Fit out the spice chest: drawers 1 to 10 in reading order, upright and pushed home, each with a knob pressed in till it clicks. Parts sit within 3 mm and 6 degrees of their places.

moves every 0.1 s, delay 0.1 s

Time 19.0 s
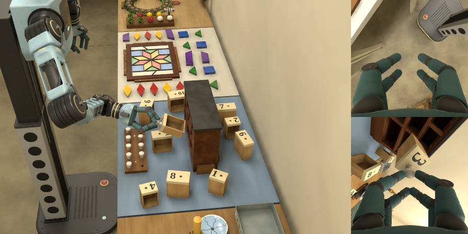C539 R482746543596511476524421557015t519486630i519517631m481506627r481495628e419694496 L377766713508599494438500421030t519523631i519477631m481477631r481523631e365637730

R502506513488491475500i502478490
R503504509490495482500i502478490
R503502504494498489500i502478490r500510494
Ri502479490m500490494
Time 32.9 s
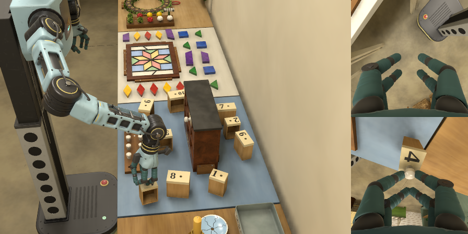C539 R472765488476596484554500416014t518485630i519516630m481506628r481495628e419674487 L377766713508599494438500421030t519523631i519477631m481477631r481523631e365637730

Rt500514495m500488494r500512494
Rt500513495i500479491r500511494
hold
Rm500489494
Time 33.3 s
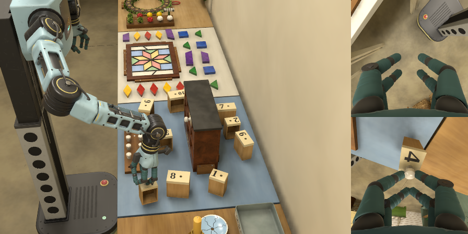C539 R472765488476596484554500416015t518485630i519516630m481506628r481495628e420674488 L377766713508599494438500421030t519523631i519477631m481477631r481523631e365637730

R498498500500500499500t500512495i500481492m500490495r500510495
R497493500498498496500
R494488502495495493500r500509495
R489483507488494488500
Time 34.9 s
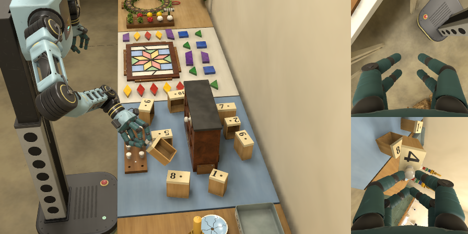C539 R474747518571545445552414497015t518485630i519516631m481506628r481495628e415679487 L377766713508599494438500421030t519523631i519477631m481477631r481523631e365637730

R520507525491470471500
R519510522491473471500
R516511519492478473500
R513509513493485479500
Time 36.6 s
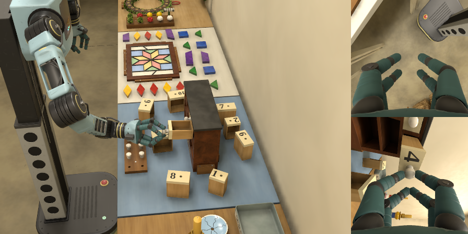C539 R489750530598494481499403523015t518485630i519516631m481506628r481495628e419693495 L377766713508599494438500421030t519523631i519477631m481477631r481523631e365637730

R507500500
R503500500
hold
hold
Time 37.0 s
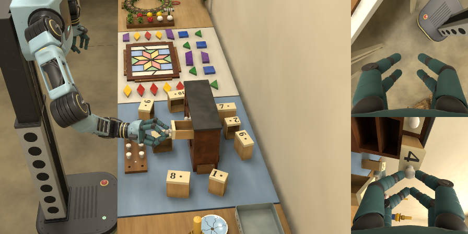C539 R491750531598495481499403523015t518485630i519516631m481506628r481495628e420694496 L377766713508599494438500421030t519523631i519477631m481477631r481523631e365637730

R506501501501498499500
R514502502e508501505
R525503503500498499500
R532504503500499499500
R536503504500499499500
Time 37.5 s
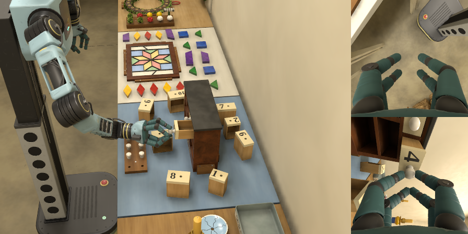C539 R495751531598494483498403522015t518485630i519516631m481506628r481495628e422694498 L377766713508599494438500421030t519523631i519477631m481477631r481523631e365637730

R534502503
R528500503
R521500502t500509497i500485494m500492496r500507496
R514499501t500503499i500495498m500497499r500503499
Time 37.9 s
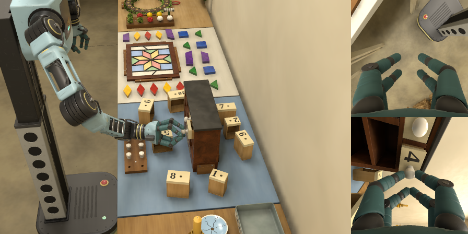C539 R508752533598492484496403522015t518485630i519516631m481506628r481495628e426697502 L377767713508599494438500421030t519523631i519477631m481477631r481523631e365637730

R509499501t500499500i500501500m500501500r500499500
Rt500497500i500503500m500503500r500497500
Rt500495500i500505500m500505500r500495500
Rt500492500i500508500m500512502r500488502
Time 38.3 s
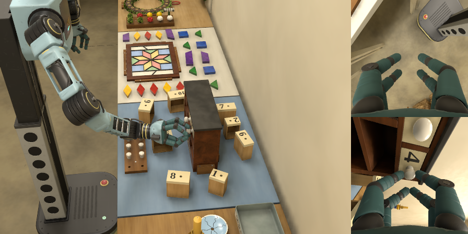C539 R512752533598493484497403522019t518483631i519518631m481508628r481493628e428697503 L377766713508599494438500421030t519523631i519477631m481477631r481523631e365637730

Rt500493500i500504500m500512502r500487502
Rt500497500m500510502r500489502
R499500499m500506501
Rm500504501r500496501
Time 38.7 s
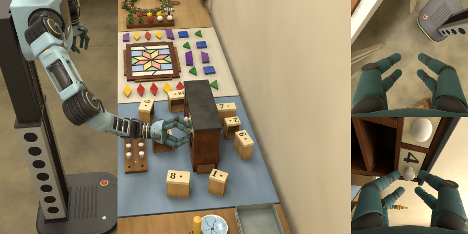C539 R512752533598493484497403522032t518475631i519524631m481519630r481481630e428697503 L377767713508599494438500421030t519523631i519477631m481477631r481523631e365637730

R496500499
R491500498
R484499497
R478499497
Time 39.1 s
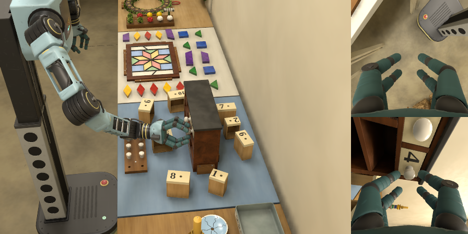C539 R511752533598493484497403522032t518476631i519524631m481523631r481477631e427697503 L377767713508599494438500421030t519523631i519477631m481477631r481523631e365637730

R474499499497499504500
R471498501491499511500e492483483
R468499507485498520500
R464502515481496528500
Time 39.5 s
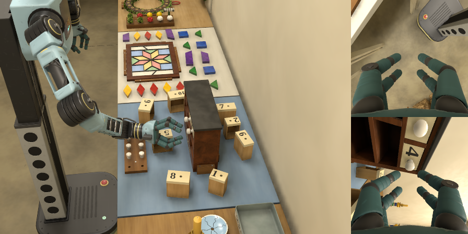C539 R503752533599498485502403526032t518476631i519524631m481523631r481477631e424694499 L377767713508599494438500421030t519523631i519477631m481477631r481523631e365637730

R460506525479492534500
R457510534479489537500
R457515540479486538500
R459519545480483538500
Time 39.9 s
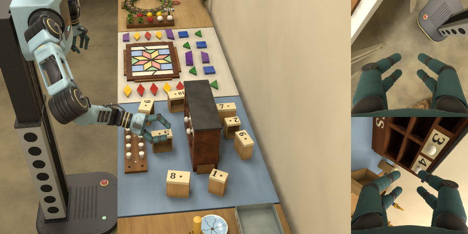C539 R490754540594530488532419548032t518476631i519524631m481523631r481477631e421686492 L377766713508599494438500421030t519523631i519477631m481477631r481523631e365637730

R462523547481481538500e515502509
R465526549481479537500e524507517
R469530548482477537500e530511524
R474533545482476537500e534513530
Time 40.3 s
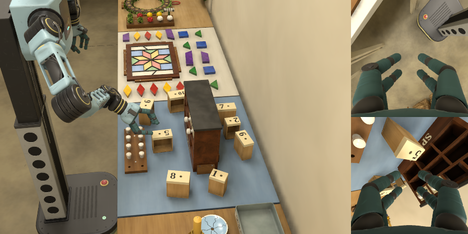C539 R476762555574566494549452573032t518476631i519524631m481523631r481477631e425686495 L377766713508599494438500421030t519523631i519477631m481477631r481523631e365637730

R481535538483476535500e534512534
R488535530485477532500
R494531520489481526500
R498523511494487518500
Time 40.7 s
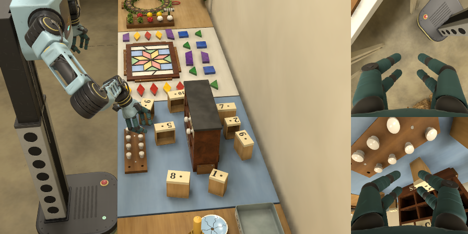C539 R468775569543590493538489592032t518476631i519524631m481523631r481477631e436691505 L377766713508599494438500421030t519523631i519477631m481477631r481523631e365637730

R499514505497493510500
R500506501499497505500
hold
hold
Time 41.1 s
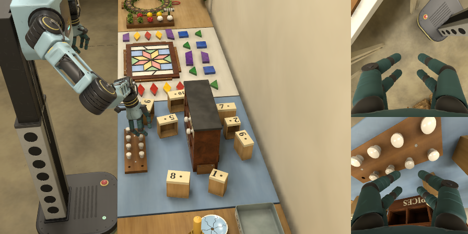C539 R468782572529595492528500596032t518476631i519524631m481523631r481477631e440692511 L377767714508599494438500421030t519523631i519477631m481477631r481523631e365637730

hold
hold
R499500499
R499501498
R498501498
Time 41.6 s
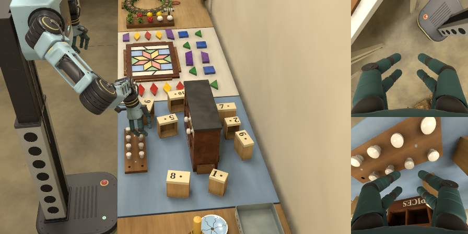C539 R468782572528596492528500596032t518476631i519524631m481523631r481477631e440692511 L377767714508599494438500421030t519523631i519477631m481477631r481523631e365637730

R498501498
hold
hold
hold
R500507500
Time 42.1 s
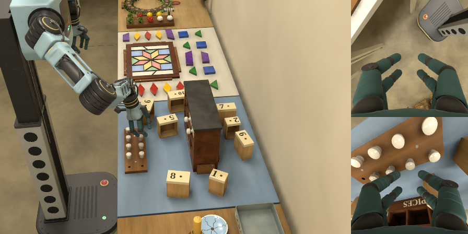C539 R468782572528596492528500596032t518476631i519524631m481523631r481477631e440692511 L377767713508599494438500421030t519523631i519477631m481477631r481523631e365637730

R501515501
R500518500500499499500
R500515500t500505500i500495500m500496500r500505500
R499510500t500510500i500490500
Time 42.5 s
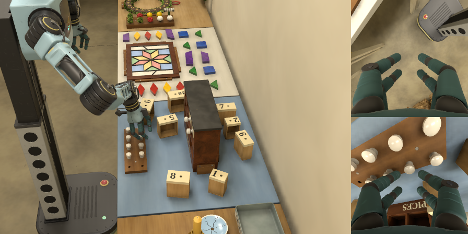C539 R468787572529595492527500596031t518476631i519523631m481523631r481477631e440694512 L377767714508599494438500421030t519523631i519477631m481477631r481523631e365637730

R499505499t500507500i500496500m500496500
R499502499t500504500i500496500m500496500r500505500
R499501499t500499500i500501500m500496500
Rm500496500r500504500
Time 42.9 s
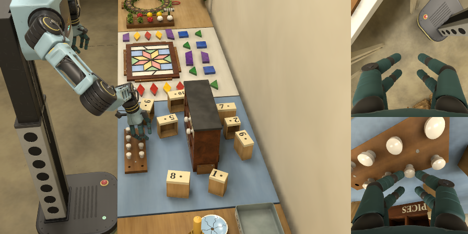C539 R468789572529595492527500596018t518483631i519518631m481518631r481483631e440695513 L377767714508599494438500421030t519523631i519477631m481477631r481523631e365637730

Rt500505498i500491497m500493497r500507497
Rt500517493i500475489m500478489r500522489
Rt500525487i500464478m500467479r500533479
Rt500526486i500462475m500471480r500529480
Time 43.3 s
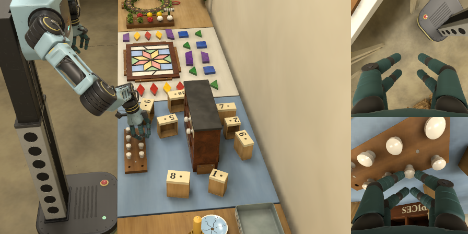C539 R468789572529595492527500596015t518485630i519516630m481506626r481495627e440695513 L377767713508599494438500421030t519523631i519477631m481477631r481523631e365637730

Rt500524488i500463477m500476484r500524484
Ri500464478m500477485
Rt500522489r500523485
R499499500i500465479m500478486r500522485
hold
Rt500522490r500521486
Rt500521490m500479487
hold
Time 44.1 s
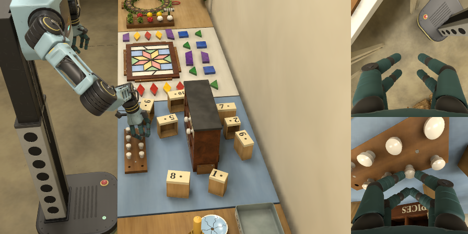C539 R468789572529595492527500596014t518486629i519516630m481505626r481495626e440695513 L377767714508599494438500421030t519523631i519477631m481477631r481523631e365637730

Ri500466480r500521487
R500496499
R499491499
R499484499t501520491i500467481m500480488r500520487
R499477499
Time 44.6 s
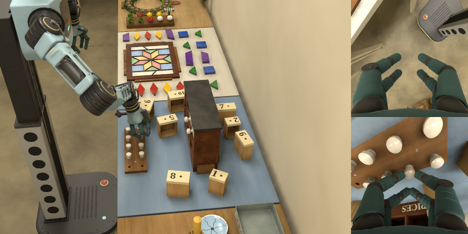C539 R468787572529595492527500596014t518486630i519516630m481506626r481495627e440695513 L377767714508599494438500421030t519523631i519477631m481477631r481523631e365637730

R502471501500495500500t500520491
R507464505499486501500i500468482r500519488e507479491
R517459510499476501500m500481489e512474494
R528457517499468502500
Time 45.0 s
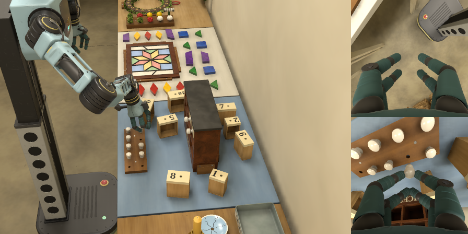C539 R470777574529595494518500598014t518486630i519516630m481506627r481495627e440691510 L377767713508599494438500421030t519523631i519477631m481477631r481523631e365637730

R540460522499463502500
R549464526500462501500
R549475525501463500500t500519492i500469483m500482489r500518489
R543488521502466499500
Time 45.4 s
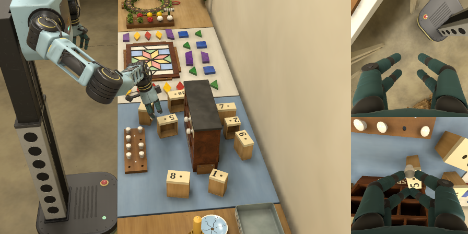C539 R484764582527596506475501597014t518486630i519516630m481506627r481495627e446681511 L377767713508599494438500421030t519523631i519477631m481477631r481523631e365637730

R531499515502473498500
R518506509502481498500
R507508503501489499500t500518492i500471484m500483490r500516490
R501506500i500471485m500484491r500516491
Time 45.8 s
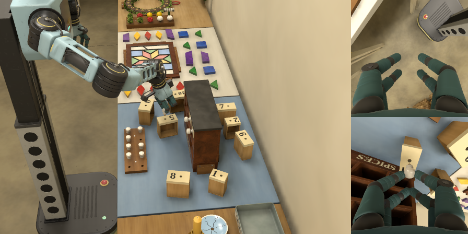C539 R494763587525596516447500585014t518486630i519516630m481506627r481495627e450679515 L377767714508599494438500421030t519523631i519477631m481477631r481523631e365637730

Rt500517493i500472485
Rm500485491r500515491
hold
hold
R498504499500499500500
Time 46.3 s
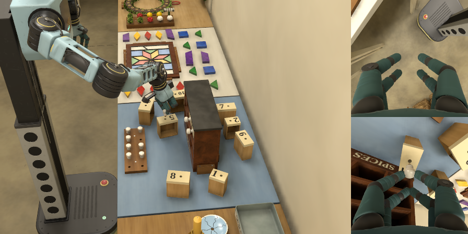C539 R494764587524596516445500583014t518485630i519516630m481506627r481495627e450680516 L377767714508599494438500421030t519523631i519477631m481477631r481523631e365637730

R498508499t500516493i500473486m500486492r500514492
R498510499
R499509499
R499509500
